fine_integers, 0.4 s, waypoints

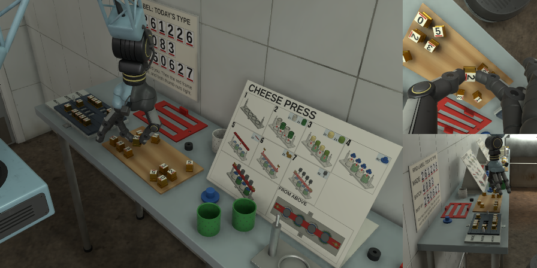R 505 55 101, -3 4 -100, -57 82 5, 12, tips 0 -19 175, 30 99 175, 0 17 177, -30 102 174. Camera -25 -728 735, 59 58 -56, 71 -71 1
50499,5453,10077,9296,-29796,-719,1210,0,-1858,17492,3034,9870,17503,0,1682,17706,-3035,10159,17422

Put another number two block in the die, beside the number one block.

52108,13733,12292,1005,-31329,-744,0,0,458,16383,3034,9850,17522,0,-1879,15785,-3034,10745,17034
